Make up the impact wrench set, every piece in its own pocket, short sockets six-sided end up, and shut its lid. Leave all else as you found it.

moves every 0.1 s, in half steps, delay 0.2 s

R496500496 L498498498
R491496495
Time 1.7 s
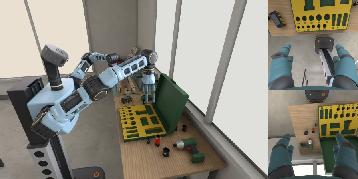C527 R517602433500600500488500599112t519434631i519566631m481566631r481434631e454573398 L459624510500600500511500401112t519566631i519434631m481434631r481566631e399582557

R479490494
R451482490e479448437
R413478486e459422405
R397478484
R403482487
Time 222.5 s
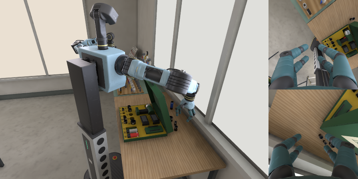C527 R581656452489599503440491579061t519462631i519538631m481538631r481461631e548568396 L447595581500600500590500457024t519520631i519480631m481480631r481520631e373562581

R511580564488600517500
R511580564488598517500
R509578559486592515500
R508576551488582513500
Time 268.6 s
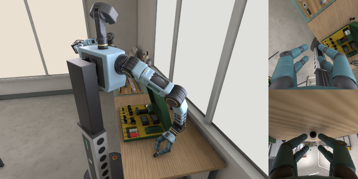C527 R538694417436562455557500418042t518470631i519528631m481528631r481472632e551593413 L447595581500600500590500457024t519520631i519480631m481480631r481520631e373561581

R502468502m500502500
R502470502
R502470502
R502474502
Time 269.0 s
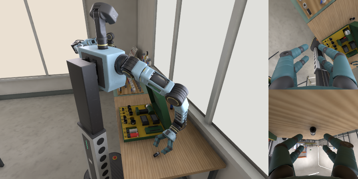C527 R538690417436562455558500418054t518465631i519535631m481535631r481465631e551589411 L447595581500600500590500457024t519520631i519480631m481480631r481520631e373561581

R502478500
R500482500
hold
hold
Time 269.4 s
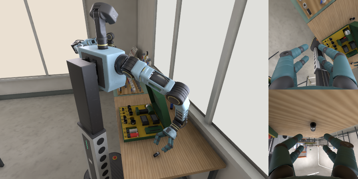C527 R539686418436562455558500418054t518465631i519535631m481535631r481465631e551587409 L447595581500600500590500457024t519520631i519480631m481480631r481520631e373561581

hold
hold
R489518493t500502500i500498500m500498500r500502500
R481536488t500509500i500492500m500492500r500509500
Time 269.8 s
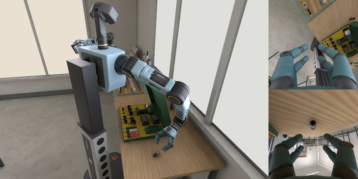C527 R539685418435562455557500418054t518465631i519535631m481535631r481465631e551587409 L447595581500600500590500457024t519520631i519480631m481480631r481520631e373561581

R474554483t500504500i500493499m500493499r500507499
R474560481t500503500i500496500m500496500r500504500
R480554486t500504500i500495500m500495500r500505500
R485544490500500498500
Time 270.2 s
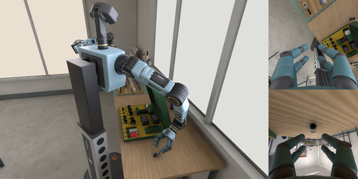C527 R536692416435561455557500418043t518470631i519529630m481529631r481471631e550591411 L447595581500600500590500457024t519520631i519480631m481480631r481520631e373561581

R493528495t500504500i500496500m500495500r500505500
Rt500503499i500495499m500495499r500505499
Rt500509498i500486497m500486497r500513497
Rt500502500i500497500m500497500r500503500
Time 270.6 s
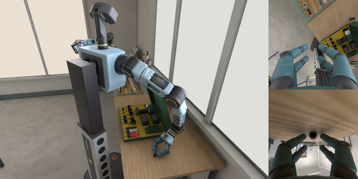C527 R534697415435561455557500418034t518475631i519525631m481524631r481476631e549595413 L447595581500600500590500457024t519520631i519480631m481480631r481520631e373561581

Rt500506499i500491498m500491498r500509498
Rt500497502i500506502m500506502r500494502
Rt500503501i500498501m500497501r500502501
Rt500509501i500493501r500507501
